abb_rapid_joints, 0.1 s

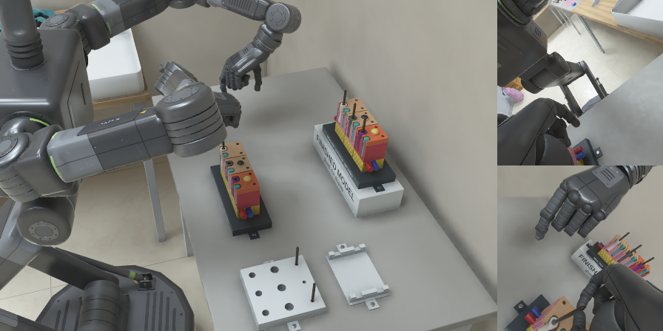R joints 114 9 -109 118 57 -64 96, 389 90 184, 6 3 -100, 89 45 7, 0, tips 18 37 105, 19 53 107, 7 45 63, -10 42 56, -22 42 51. L joints 103 38 -102 77 128 -110 -127, 439 230 204, -1 -1 -100, 98 19 -1, 49, tips 15 -3 124, 15 -90 125, 6 -44 74, -10 -41 66, -21 -39 59. Torso joints 278. Base. Camera 381 -965 1037, 5 73 -68, 100 -7 -1
T_ROB_R: MoveAbsJ [113.7,8.9,-109.0,117.7,56.9,-64.0,95.5], vmax, fine, tool0;
T_ROB_R: g_MoveTo 0.0;
T_ROB_R: Set_thumb [17.8,36.8,105.5];
T_ROB_R: Set_index [19.3,52.7,107.2];
T_ROB_R: Set_middle [6.6,45.3,62.7];
T_ROB_R: Set_ring [-10.0,42.1,56.0];
T_ROB_R: Set_little [-21.9,41.8,50.6];
T_ROB_L: MoveAbsJ [102.5,37.5,-101.6,76.8,128.1,-109.7,-126.9], vmax, fine, tool0;
T_ROB_L: g_MoveTo 49.0;
T_ROB_L: Set_thumb [15.3,-3.0,124.3];
T_ROB_L: Set_index [14.8,-90.3,125.1];
T_ROB_L: Set_middle [6.1,-43.6,74.0];
T_ROB_L: Set_ring [-10.1,-40.6,65.8];
T_ROB_L: Set_little [-21.2,-39.4,59.4];
Set_torso [277.5];
Set_base [0.0,0.0,0.0];

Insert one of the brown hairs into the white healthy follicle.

T_ROB_R: MoveAbsJ [111.4,8.1,-111.2,117.5,53.1,-63.7,97.7], vmax, fine, tool0;
T_ROB_R: Set_thumb [18.6,42.2,102.9];
T_ROB_R: Set_index [19.7,48.6,104.7];
T_ROB_R: Set_middle [6.6,44.6,62.4];
T_ROB_R: Set_ring [-10.5,41.6,56.7];
T_ROB_R: Set_little [-21.5,41.8,50.5];
T_ROB_L: g_MoveTo 49.2;
T_ROB_L: Set_thumb [15.0,-3.3,123.9];
T_ROB_L: Set_index [14.7,-90.1,125.1];
T_ROB_L: Set_middle [6.1,-43.6,74.1];
T_ROB_L: Set_ring [-10.1,-40.5,65.2];
T_ROB_L: Set_little [-20.7,-39.3,59.1];
